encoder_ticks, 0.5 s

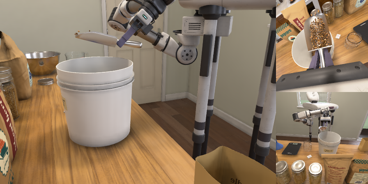R joints -23 114 -62 116 78 -111 -72, 357 463 287, 54 47 -70, 52 -84 -16, 17. Torso joints 622. Camera -15 1154 387, 38 -86 -33, -91 -41 -1
1781,3349,1342,3372,2939,783,1224,17,622

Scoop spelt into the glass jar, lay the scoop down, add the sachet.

1908,3351,1387,3465,3135,796,1423,0,622
